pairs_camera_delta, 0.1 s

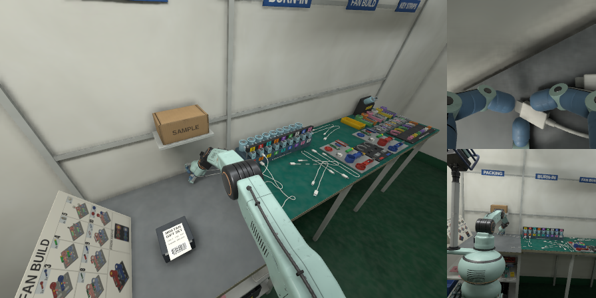R -192 150 1013, -55 45 70, 68 73 7, 20, tips 0 -16 133, 17 9 133, -17 9 133. Base. Camera 731, 0 -81 -59

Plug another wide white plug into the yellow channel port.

position x=+0 y=+1 z=+0 rotation rx=-0.1 ry=-0.1 rz=+0.1 grip=-3 thumb thumb_x=+0 thumb_y=+5 thumb_z=+0 index index_x=+0 index_y=+2 index_z=+0 middle middle_x=+0 middle_y=+1 middle_z=+0 | base forward=+0 left=+0 turn_left=+0.0
